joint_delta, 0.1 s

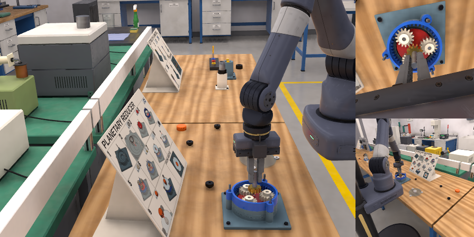R joints -41 46 99 0 35 125, 369 269 106, 0 0 -100, -100 -10 1, 11. Torso joints 595. Base. Camera 526 1256 655, 4 -93 -36, -100 -3 -3

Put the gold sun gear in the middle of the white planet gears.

R499507500500493501489 B500500500
